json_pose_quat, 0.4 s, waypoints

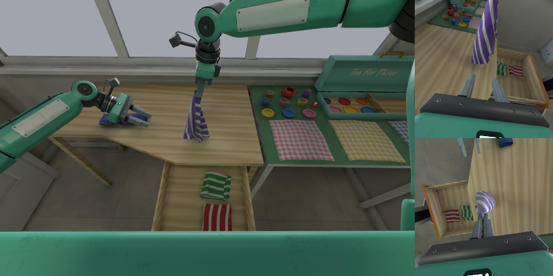R 593 27 1047, 1 19 -98, 100 -1 1, 2. L 585 236 926, 0 -82 -58, -100 0 1, 40. Base. Head 0 52. Camera 131 2 1394, 61 0 -79, 0 -100 0
{"right": {"position": [0.593, 0.027, 1.047], "rotation": [0.065, -0.707, -0.700, -0.073], "gripper": 0.002}, "left": {"position": [0.585, 0.236, 0.926], "rotation": [0.328, 0.629, -0.627, 0.323], "gripper": 0.040}, "base": [0.000, 0.000, 0.000], "head": [-0.002, 0.907]}

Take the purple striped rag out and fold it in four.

{"right": {"position": [0.592, 0.021, 1.050], "rotation": [-0.028, -0.709, -0.704, 0.015], "gripper": 0.000}, "left": {"rotation": [0.324, 0.630, -0.629, 0.320]}, "head": [-0.005, 0.907]}
